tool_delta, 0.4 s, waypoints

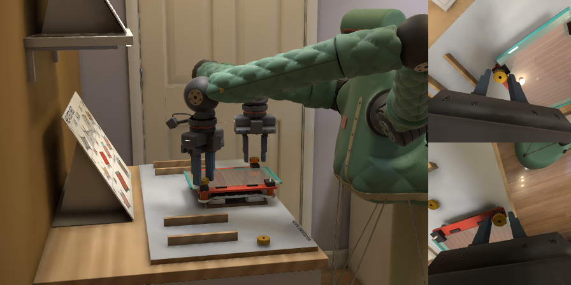R 109 411 1536, 0 100 0, 100 0 6, 37. L -31 409 1338, 0 100 0, 63 0 78, 37. Base. Camera 501, 0 23 97, 100 1 0

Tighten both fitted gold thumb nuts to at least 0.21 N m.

R500501500500500503463 L501500500500500502463 B500500500
